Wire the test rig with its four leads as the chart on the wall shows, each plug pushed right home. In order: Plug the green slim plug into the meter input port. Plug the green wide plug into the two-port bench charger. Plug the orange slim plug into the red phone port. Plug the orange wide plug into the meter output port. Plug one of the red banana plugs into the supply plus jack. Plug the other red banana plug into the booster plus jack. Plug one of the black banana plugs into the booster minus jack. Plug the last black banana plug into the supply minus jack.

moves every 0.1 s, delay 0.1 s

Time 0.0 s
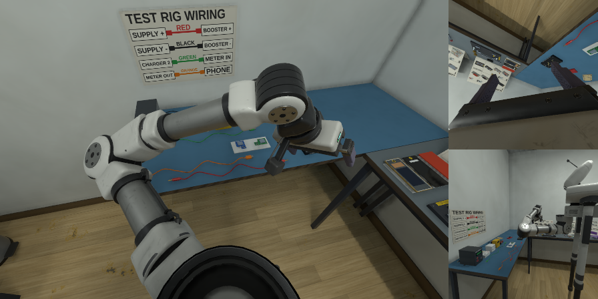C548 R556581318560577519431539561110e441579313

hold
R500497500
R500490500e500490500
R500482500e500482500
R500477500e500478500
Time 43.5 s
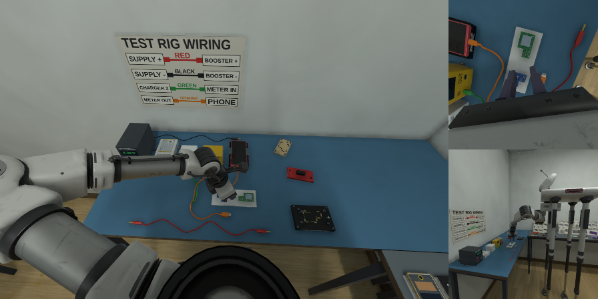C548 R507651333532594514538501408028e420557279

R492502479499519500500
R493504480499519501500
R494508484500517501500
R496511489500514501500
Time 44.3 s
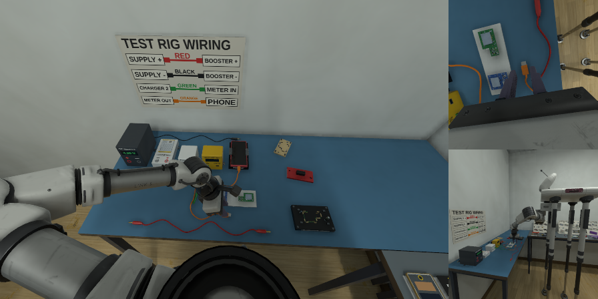C548 R502657320533594499496500400028e417561273

hold
hold
hold
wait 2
R499506500500501500500
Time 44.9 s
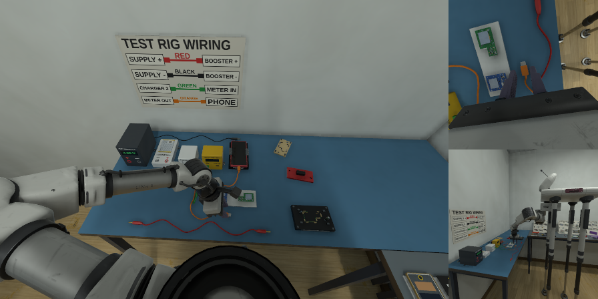C548 R502658320533594499496500400028e417562274

R498513500e501504505
R499515500499501500500e501506507
R500513500
R500509500
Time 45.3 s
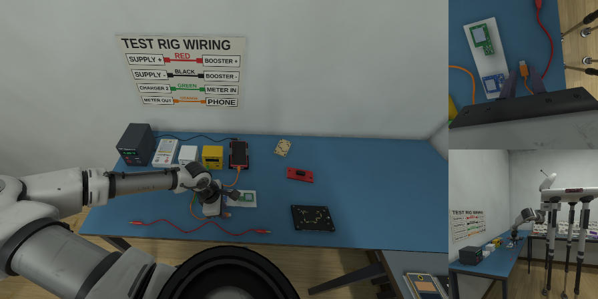C548 R502663320533594498495499400028e417565276

R499506501
hold
R500501500
R501500499501500500472
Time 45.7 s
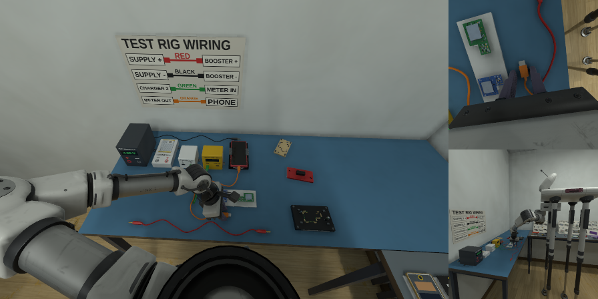C548 R502666321533594498495499400028e417566276

hold
R500500500
hold
hold
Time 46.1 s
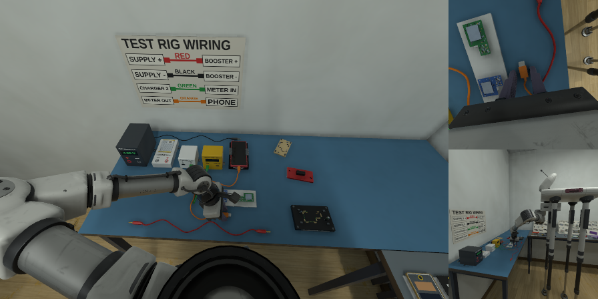C548 R502666321533594498495500400017e417566276

hold
hold
hold
R499490501500499500500
R497479502500496500500
